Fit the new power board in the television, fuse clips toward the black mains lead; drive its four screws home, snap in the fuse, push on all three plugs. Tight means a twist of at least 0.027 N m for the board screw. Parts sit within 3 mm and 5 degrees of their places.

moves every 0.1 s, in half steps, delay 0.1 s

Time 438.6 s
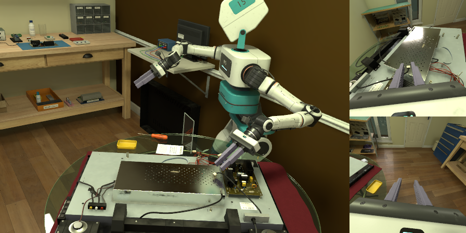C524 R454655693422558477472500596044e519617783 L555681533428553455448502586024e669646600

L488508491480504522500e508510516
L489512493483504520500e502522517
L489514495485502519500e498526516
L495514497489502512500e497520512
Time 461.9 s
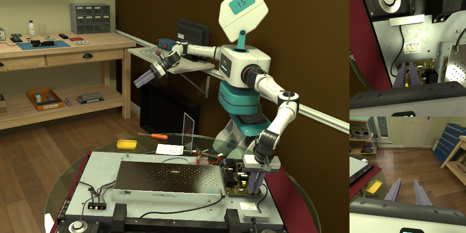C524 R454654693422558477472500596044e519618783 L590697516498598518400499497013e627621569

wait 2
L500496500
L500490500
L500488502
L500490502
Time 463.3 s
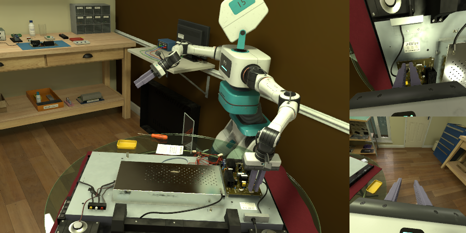C524 R454654693422558477472500596044e519618783 L590695517498598518400499497013e628621569

hold
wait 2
L500502500
L500504500
L500506500
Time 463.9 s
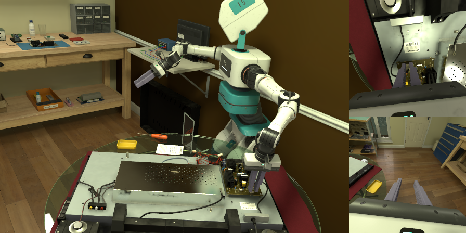C524 R454655693422558477472500596044e519618783 L590695516498598518400499497013e628621569

hold
L500502500
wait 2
L500502500
L500504500
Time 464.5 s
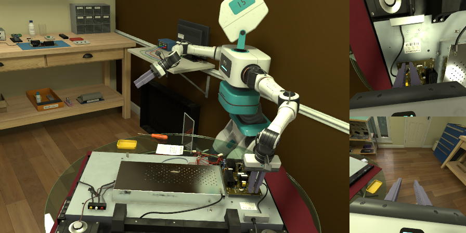C524 R454655693422558477472500596044e519618783 L590696517498598518400499497013e627621569

L500506500
hold
L500502500
hold
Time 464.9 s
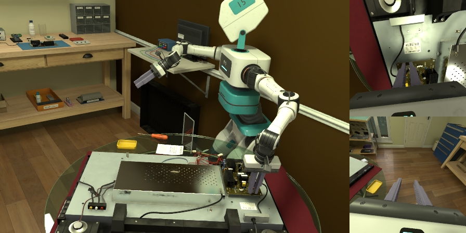C524 R454655693422558477472500596044e519618783 L590697517498598518400499497013e627621569

hold
L500502500
L500506500
L500508500
L500510500
L500512500
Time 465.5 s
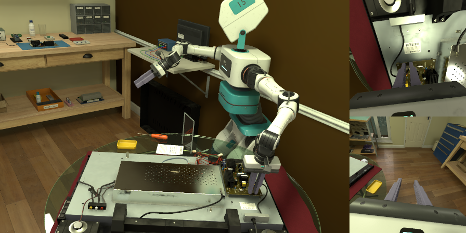C524 R454654693422558477472501596044e519618783 L590697517498598518400499497013e627621569

L500514498
hold
hold
hold
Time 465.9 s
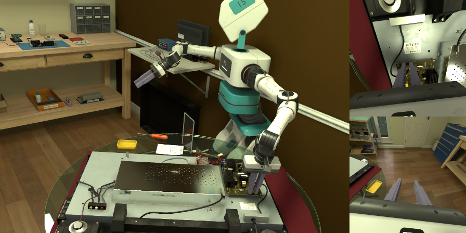C524 R454655693422558477472501596044e519618783 L590697517498598519400499497013e626621569

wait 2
L500510500
L500504500498500500500
L500502498494500500500
Re498500500 L499498498489500501500e529506507
L499498496485500500500
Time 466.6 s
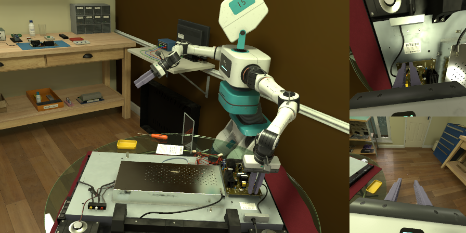C524 R454655693422558477472501596044e519618783 L590697516499599515400499497013e630621570

L501498496482500500500
L501498496480500499500
L501498494481500501500
L501498494485500502500
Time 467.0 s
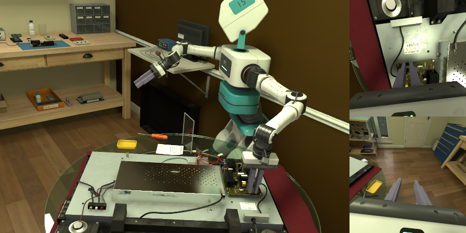C524 R454654693422558477472501596044e519618783 L589697517499600502400499498013e639621573

L501498494487498501500
hold
hold
hold
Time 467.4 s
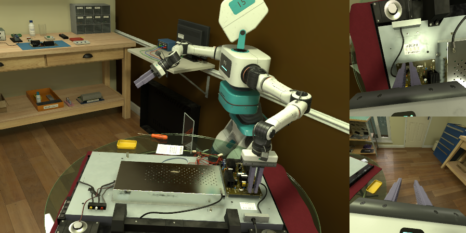C524 R454655693422558477472501596044e519618783 L589697517498600496400498498013e642621574

L502498492496500501500
L502496490492500500500
L503496488486498499500
L503496488480498499500e524504512
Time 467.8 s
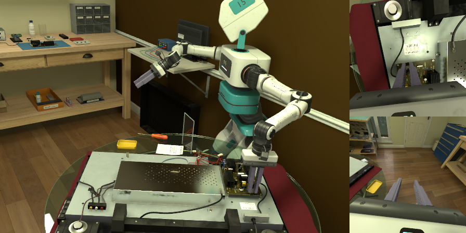C524 R454655693422558477472501596044e519618783 L589697517499600494400498498013e643621574

L503496486477500500500
L501496486479500501500
L501496486484498500500
L501496486485498500500
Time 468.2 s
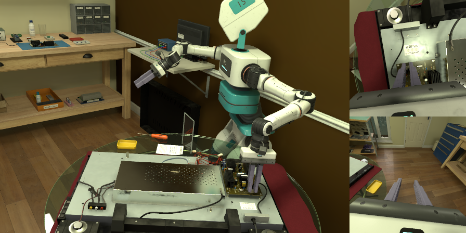C524 R454655693422558477472501596044e519618783 L589697517499598482400498498013e648621577

hold
L501496486
hold
hold
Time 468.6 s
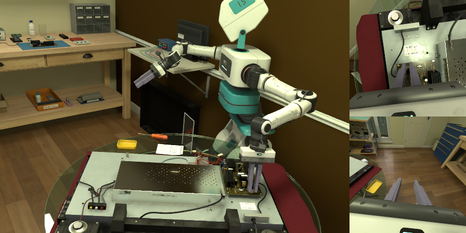C524 R454655693422558477472501596044e519618783 L589697517499598479400498498013e649621577

L501496486494498500505
hold
hold
hold
L501496486
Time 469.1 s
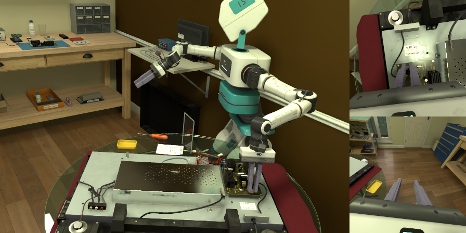C524 R454654693422558477472501596044e519618783 L589696517499598478400499498013e649621577

hold
hold
hold
L501496488496500501507
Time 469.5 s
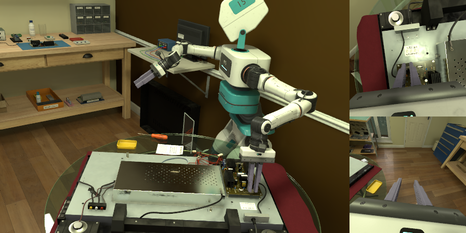C524 R454655693422558477472501596044e519618783 L589696516499598478400499498013e649621577

hold
hold
L503498488
hold
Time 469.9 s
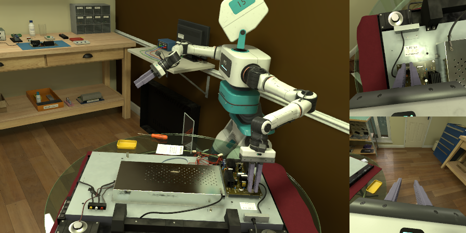C524 R454655693422558477472501596044e519618783 L589696516499598478400498499013e649621577

hold
hold
L502498492498498501490
L501498494
hold
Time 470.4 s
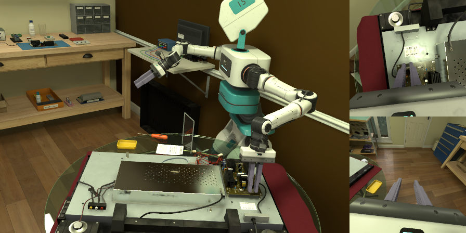C524 R454655693422558477472501596044e519618783 L590696516498598478400498498013e649621577

L501498496496500499500
hold
hold
hold
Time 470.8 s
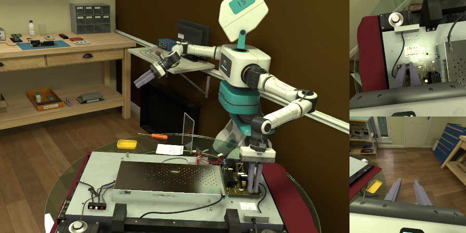C524 R454655693422558477472500596044e519618783 L590696516498597477400498498013e649621577

hold
hold
L500496498508500500500
L500494500518500500500
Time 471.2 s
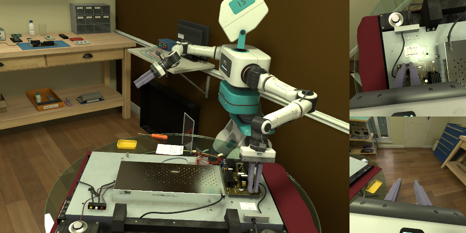C524 R454655693422558477472501596044e519618783 L590696516498598479400498498013e649621577

L500492500525500500500
L500492500525500500500
L500494502521500499500
L500496502515500500500
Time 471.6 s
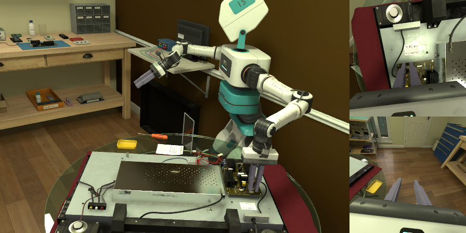C524 R454655693422558477472500596044e519618783 L590694516498600497400498498013e641621573

L500498500508500500500
hold
hold
hold
hold
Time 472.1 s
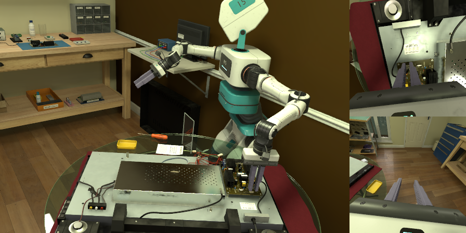C524 R454655693422558477472500596044e519618783 L590694516498600501400498498013e639621573

hold
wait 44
L500502500496498499500
L500506500495498497500
L502508499495500497500
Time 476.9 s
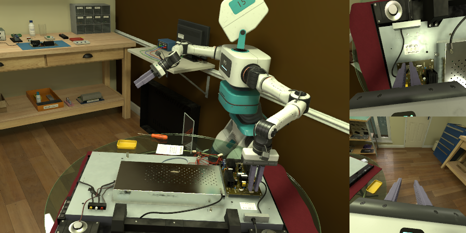C524 R454655693422558477472500596044e519618783 L589695516499600499400499497013e640621573

L500508498495500497500
L500508500
L500506500
L502504500
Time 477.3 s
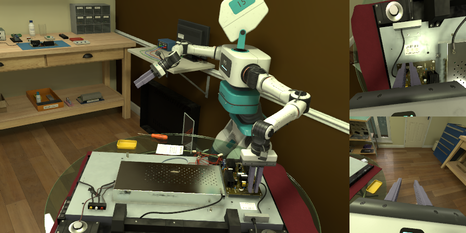C524 R454655693422558477472500596044e519618783 L589696516501600496400501497013e640621573

hold
L500500500
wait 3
L500502500
L500506500
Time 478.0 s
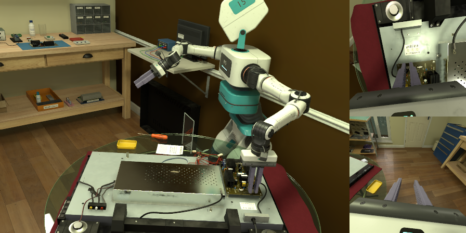C524 R454655693422558477472500596044e519618783 L590697516501600496400501497013e640621573

L500508500
L500506498
L500510498
L500512498
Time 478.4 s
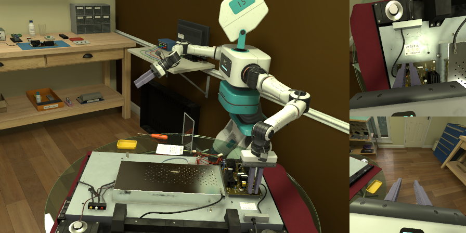C524 R454654693422558477472501596044e519618783 L590697516500600496400500497013e640620573

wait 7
L500508498
L500502500
L500500502
L500498506e505508503
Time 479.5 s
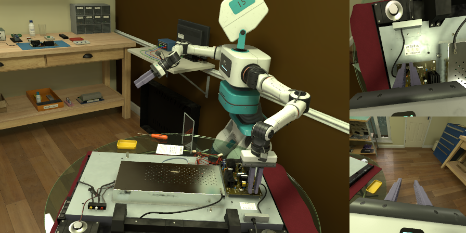C524 R454655693422558477472500596044e519618783 L590697516501600496400501497013e640620573

L500496508
L500498508
L500502506
L500506502
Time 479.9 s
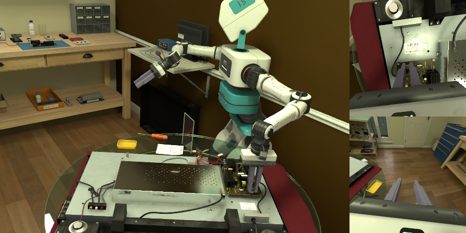C524 R454654693422558477472500596044e519618783 L590697518501600496400501497013e642621574

L500508500
L500506500
hold
hold
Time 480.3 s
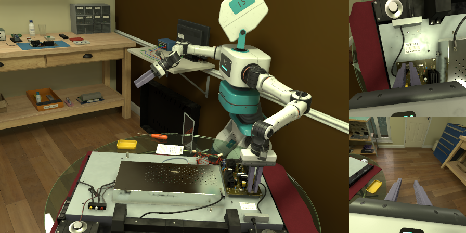C524 R454655693422558477472501596044e519618783 L590697518501600496400501497013e642621574

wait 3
L500498500
L500488498498500500500
L501474496486500499500
L500466494475502500500
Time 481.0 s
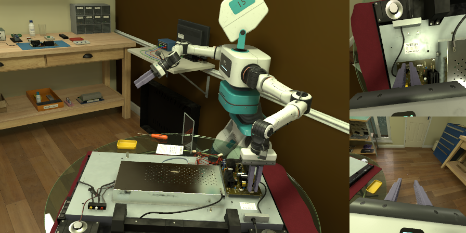C524 R454655693422558477472500596044e519618783 L590694517501600492400501497013e643621574

L493468494468506502500
L484474496467510506500
L475482502470518511500
L469490507474522512500e539510526
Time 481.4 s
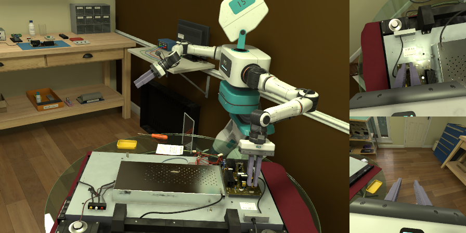C524 R454655693422558477472500596044e519618783 L586688517495595468400496505013e653620579

L467494508476524513500
L465492510478524515500
L467492510476526515500
L467492510476526513500
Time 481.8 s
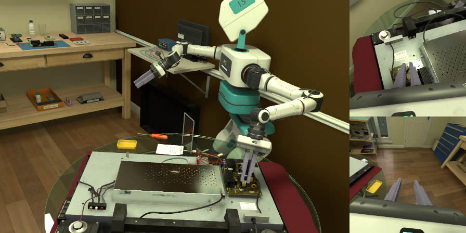C524 R454655693422558477472500596044e519618783 L579687519478586454404489525013e660622585

L467492510476524513500
L465492510476524515500
L467490510476524515500
L466490512476524515500e521522524
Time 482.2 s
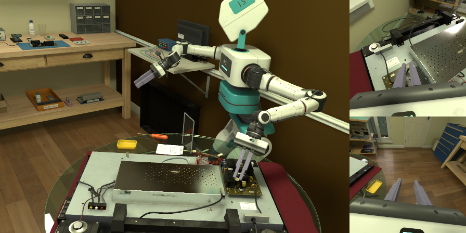C524 R454655693422558477472500596044e519618783 L572685521461573445412486545013e666624590

L466490512476526515500e522526526
L466490512476526513500
L466490514476524513500
L466490514476524513500
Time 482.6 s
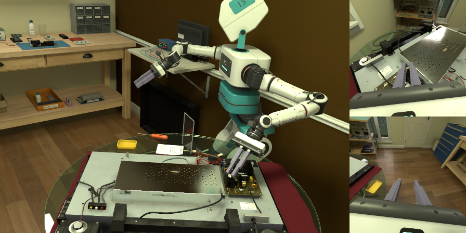C524 R454654693422558477472500596044e519618783 L564683524443558442423488563013e669630595

L467490515476526515500
L469490515476526515500
L467490516476524513500
L467492516478524513500e500544516
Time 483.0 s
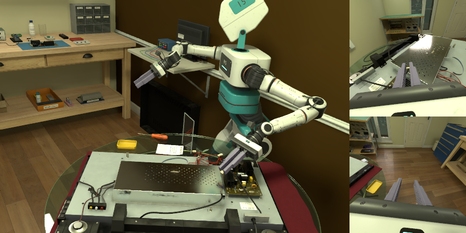C524 R454654693422558477472500596044e519618783 L557680528427540445438494578013e671637599

L472502514481522512500
L479512511483516510500
L487518509490510506500
L495520505
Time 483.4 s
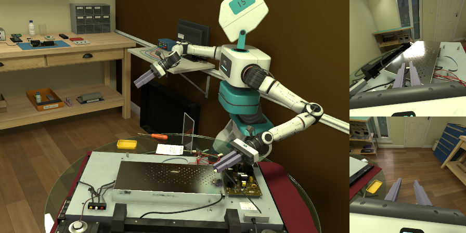C524 R454654693422558477472500596044e519618783 L552682530418528451449500586013e670646601

L498520501
L500520500500500500500
L500512500
hold
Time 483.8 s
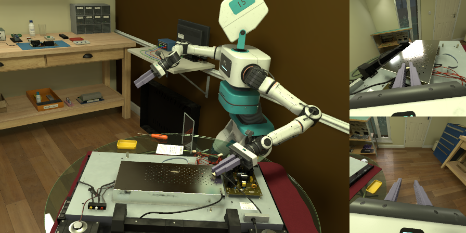C524 R454655693422558477472500596044e519618783 L551686531417528451449500586013e669648602

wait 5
L500500500500500500510
hold
hold
hold
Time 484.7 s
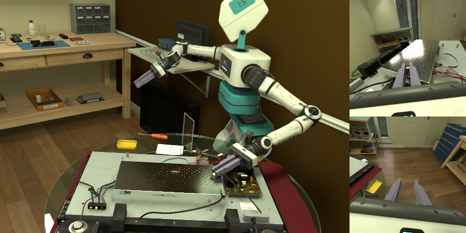C524 R454655693422558477472500596044e519618783 L551686531417528451449500586016e669648602

hold
hold
hold
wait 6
L503502497497494495500e498526516
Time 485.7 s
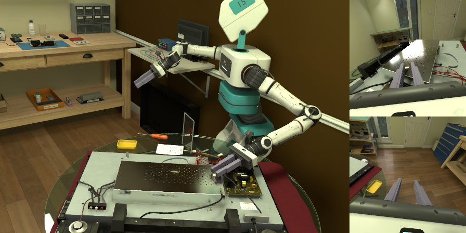C524 R454655693422558477472500596044e519618783 L551686531417528451449500586023e669648602

L503502495492490492500
L500502498492490492500
L500502498493492494500e492528515
L500500498497496497500
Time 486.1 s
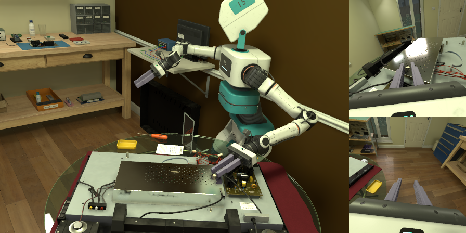C524 R454655693422558477472500596044e519618783 L552686530422530444444507582023e668657607

L500500498
hold
hold
hold
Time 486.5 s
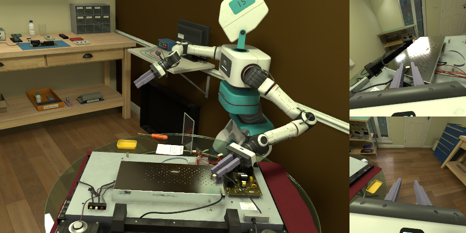C524 R454655693422558477472500596044e519618783 L552686529423530443443508582023e668657606

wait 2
L500500498
L499500498
L499500498
hold
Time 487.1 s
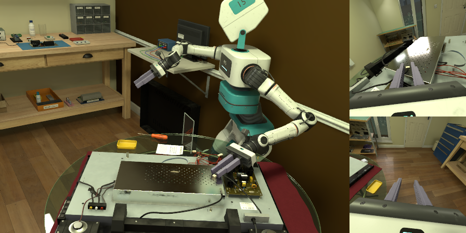C524 R454655693422558477472500596044e519618783 L552686529423530443443508582023e667657606

hold
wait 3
L500500500500500500494
hold
hold
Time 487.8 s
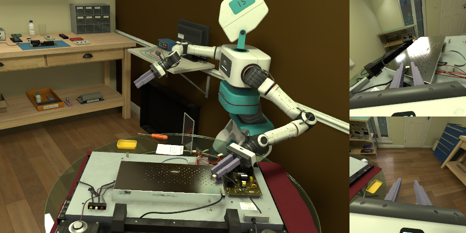C524 R454655693422558477472500596044e519618783 L552686529423530443443508582023e667657606

hold
hold
hold
hold
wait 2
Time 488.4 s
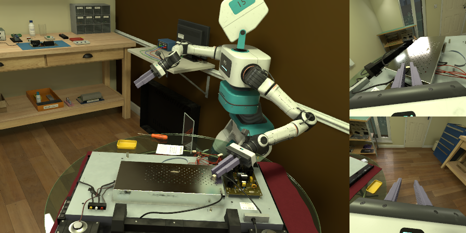C524 R454655693422558477472500596044e519618783 L552686529423530443443508582017e667657606

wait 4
L500498500500500500504
L500494500
L499494498
L497498495
L497504497
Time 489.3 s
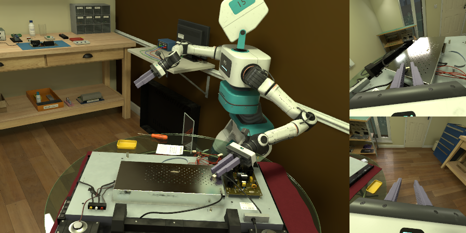C524 R454655693422558477472500596044e519618783 L552686529423530443443508582021e667656605

hold
L500504500
L500504500
hold
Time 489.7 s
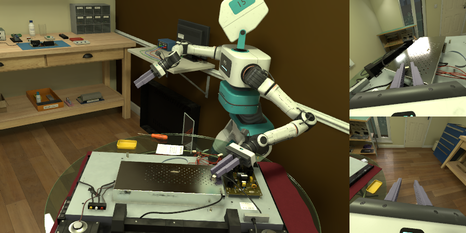C524 R454655693422558477472500596044e519618783 L551686528423530443443508582021e667657605

hold
hold
hold
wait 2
L500492500500500500503
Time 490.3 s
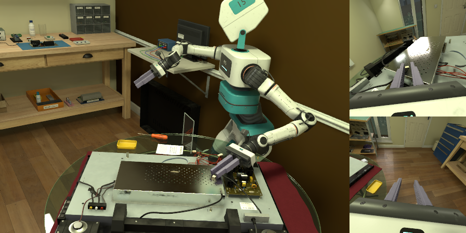C524 R454655693422558477472500596044e519618783 L551687528423530443443508582021e667657605

L500484500
L500480500
L500482500
L500488500
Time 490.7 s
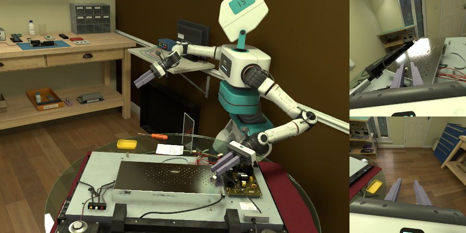C524 R454655693422558477472500596044e519618783 L551683529423530443443508582024e668655605

hold
hold
hold
hold
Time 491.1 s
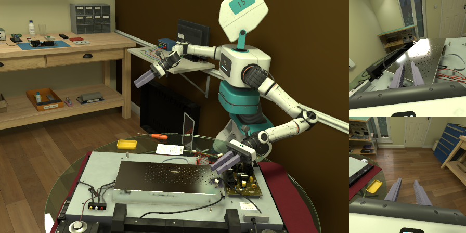C524 R454655693422558477472500596044e519618783 L551682529423530443443508582024e668654604

hold
hold
L500486500
L500470500
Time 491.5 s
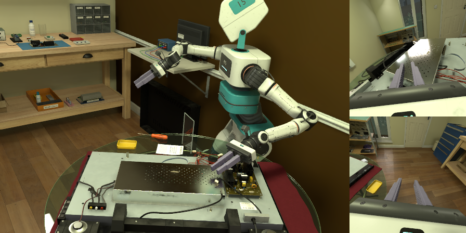C524 R454655693422558477472500596044e519618783 L551681528423530443443508582024e668654604

L500460500
L500458500
L500466500
L500476500
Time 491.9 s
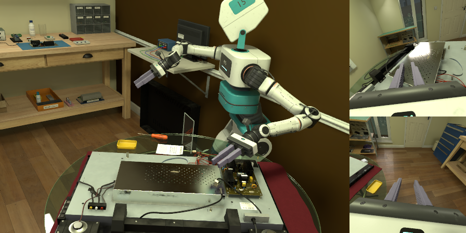C524 R454655693422558477472500596044e519618783 L551673529423530443443508582024e669649602

L500486500
hold
hold
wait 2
L497498503
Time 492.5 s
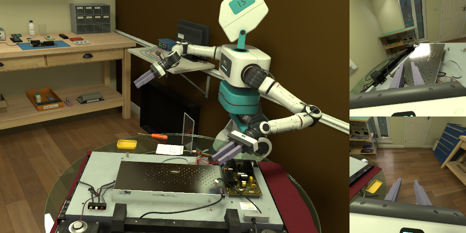C524 R454655693422558477472500596044e519618783 L551671529423530443443508582024e670648602

L492496508500504502500
L486492515501508502500
L481488520501512504500e500482490
L475480525500514506500e500486492
